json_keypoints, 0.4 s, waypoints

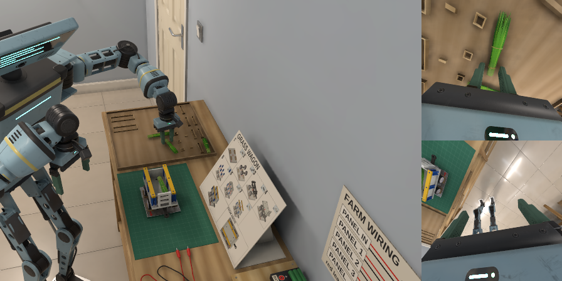R 458 -195 330, 0 0 -100, 0 -100 0, 110. L 400 469 23, 0 0 -100, -56 -83 0, 32. Base. Camera 1216 -944 1220, -32 74 -59, 91 42 5
{"right": {"points": [458.1, -195.7, 450.2, 458.4, -130.5, 330.4, 458.3, -260.5, 330.1]}, "left": {"points": [399.9, 468.6, 143.4, 385.3, 447.5, 23.4, 414.2, 490.1, 23.4]}, "base": [0.0, 0.0, 0.000]}

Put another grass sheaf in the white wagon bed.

{"right": {"points": [458.1, -195.9, 450.4, 458.4, -130.6, 330.5, 458.3, -260.6, 330.2]}, "left": {"points": [399.6, 468.7, 143.2, 393.9, 460.6, 23.2, 405.1, 477.2, 23.2]}}
